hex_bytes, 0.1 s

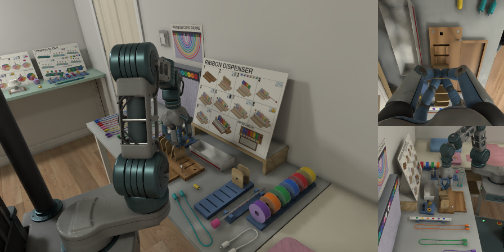R -90 509 839, 0 100 2, -99 0 15, 6, tips 0 -12 157, 12 0 157, 0 13 156, -14 0 157. Base. Camera 605, -4 46 89, 100 9 0

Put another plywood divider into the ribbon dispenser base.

806803831800800800FFF800800800800800800800800800800800800800800800
